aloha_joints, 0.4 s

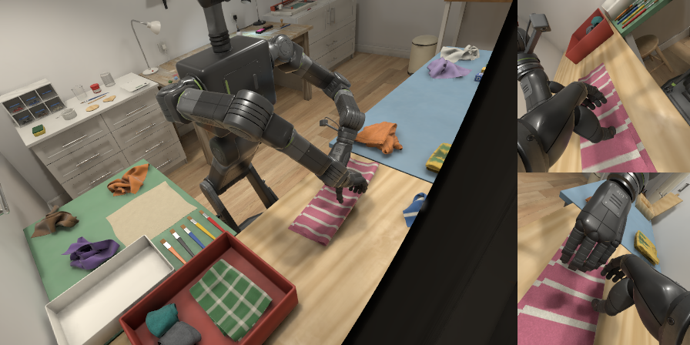R joints 100 -2 -147 80 20 18 77, 429 74 852, 0 2 -100, -2 100 2, 52, tips 15 13 124, 21 80 125, 4 81 125, -13 81 121, -28 83 109. L joints 22 46 -43 114 73 -61 -40, 337 117 847, 1 -9 -100, -16 98 -9, 52, tips 15 -14 124, 21 -80 126, 4 -80 125, -13 -80 122, -27 -83 109. Torso joints 356. Base. Camera 845 -559 1619, -63 44 -64, 67 72 -17
[0.382, 0.795, -0.753, 1.983, 1.275, -1.066, -0.695, 0.54, 0.015, -0.014, 0.124, 0.021, -0.080, 0.126, 0.004, -0.080, 0.125, -0.013, -0.080, 0.122, -0.027, -0.083, 0.109, 1.750, -0.038, -2.563, 1.398, 0.349, 0.311, 1.347, 0.54, 0.015, 0.013, 0.124, 0.021, 0.080, 0.125, 0.004, 0.081, 0.125, -0.013, 0.081, 0.121, -0.028, 0.083, 0.109, 0.356, 0.000, 0.000, 0.000]

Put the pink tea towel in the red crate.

[0.422, 0.714, -0.817, 1.955, 1.175, -1.111, -0.645, 0.54, 0.015, -0.013, 0.124, 0.021, -0.080, 0.126, 0.004, -0.081, 0.125, -0.013, -0.081, 0.122, -0.027, -0.083, 0.109, 1.679, -0.116, -2.549, 1.252, 0.185, 0.399, 1.472, 0.54, 0.015, 0.013, 0.124, 0.021, 0.080, 0.125, 0.004, 0.081, 0.125, -0.013, 0.081, 0.121, -0.028, 0.083, 0.109, 0.359, 0.000, 0.000, 0.000]
